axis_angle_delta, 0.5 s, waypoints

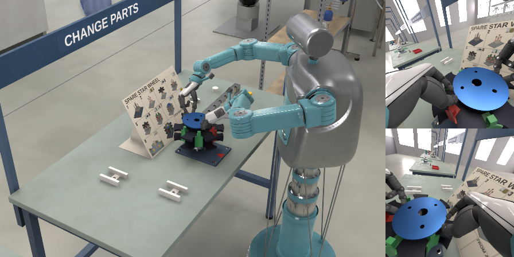R 541 -164 160, -17 47 -87, 91 42 4, 6, tips 14 32 124, 15 62 125, 7 44 74. L 469 -39 155, 32 -38 -87, -81 -58 -5, 5, tips 13 -33 124, 15 -62 126, 6 -44 74. Base. Camera 541 1841 1348, -1 -84 -54, -100 0 1

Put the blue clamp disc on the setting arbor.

right position: -1.1 1.7 0.0; rotation: 0.92 0.37 -0.10 1.6; gripper: 0.0; thumb: 0.2 1.0 -0.2; index: 0.2 -1.1 -0.3; middle: 0.0 0.0 -0.4
left position: -0.5 1.0 0.5; rotation: 0.71 0.19 -0.68 1.6; gripper: 0.0; thumb: 0.2 -0.5 -0.1; index: 0.1 0.7 -0.2; middle: 0.0 0.0 -0.5
